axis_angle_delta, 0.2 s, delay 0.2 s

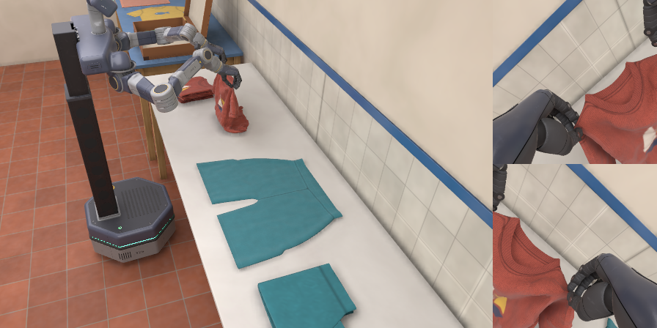R 571 -261 262, 18 2 -98, 98 10 18, 0, tips 16 44 121, 21 58 124, 4 57 124, -13 55 122, -28 57 109. L 582 -49 262, 17 -3 -99, -97 20 -17, 0, tips 16 -45 122, 21 -58 125, 4 -55 124, -12 -52 121, -27 -54 109. Base. Camera -66 -1987 1226, 30 73 -62, 93 -37 1

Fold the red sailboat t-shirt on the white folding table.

right position: 0.4 -0.1 1.3; rotation: 0.04 -1.00 0.01 1.1; thumb: 0.0 0.7 -0.3; index: -0.1 -0.5 -0.2; middle: 0.0 -0.1 -0.1; ring: 0.0 0.0 0.0; little: 0.0 0.0 0.0
left position: 0.5 -0.1 1.3; rotation: 0.04 -1.00 -0.01 1.2; gripper: 0.0; thumb: 0.1 -1.0 -0.4; index: -0.1 0.9 -0.3; middle: 0.0 0.2 -0.1; ring: 0.0 -0.1 0.0; little: 0.0 0.0 0.0
base: 0.0 0.0 0.0
